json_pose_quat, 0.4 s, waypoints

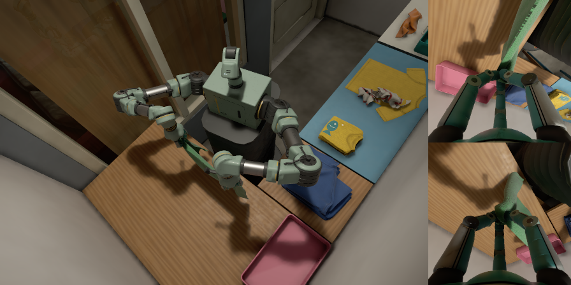R 342 -155 1106, 0 0 -100, -15 99 0, 6, tips 0 -9 148, 10 9 147, -10 5 148. L 417 170 1104, 0 0 -100, -72 -70 0, 2, tips 0 8 146, 3 -4 146, -13 -5 146. Base. Camera 674 439 2204, -32 -35 -88, -50 85 -16
{"right": {"position": [0.342, -0.155, 1.106], "rotation": [0.001, 0.073, -0.997, 0.000], "gripper": 0.006, "thumb": [0.000, -0.009, 0.148], "index": [0.010, 0.009, 0.147], "middle": [-0.010, 0.005, 0.148]}, "left": {"position": [0.417, 0.170, 1.104], "rotation": [0.000, 0.921, -0.388, -0.002], "gripper": 0.002, "thumb": [0.000, 0.008, 0.146], "index": [0.003, -0.004, 0.146], "middle": [-0.013, -0.005, 0.146]}, "base": [0.000, 0.000, 0.000]}

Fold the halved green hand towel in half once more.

{"right": {"position": [0.341, -0.155, 1.102], "rotation": [0.001, 0.171, -0.985, 0.000], "gripper": 0.034, "thumb": [0.000, 0.021, 0.127], "index": [-0.022, -0.013, 0.119], "middle": [0.024, -0.014, 0.117]}, "left": {"position": [0.415, 0.171, 1.100], "gripper": 0.031, "thumb": [0.000, -0.018, 0.128], "index": [-0.026, 0.016, 0.116], "middle": [0.020, 0.012, 0.120]}}
